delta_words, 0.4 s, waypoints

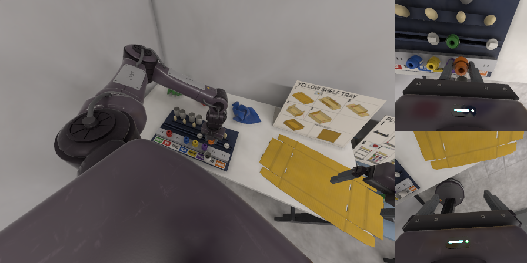R 447 402 49, 0 100 0, 72 0 -69, 110. L 73 636 352, 0 100 0, 92 0 -39, 37. Base. Head 44 57. Camera 1542, 0 84 54, 100 0 0

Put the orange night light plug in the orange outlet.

R near 1 tipaway 0 L right 64 down 12 near 54 tipaway 0 close 37 B500500500 E499500
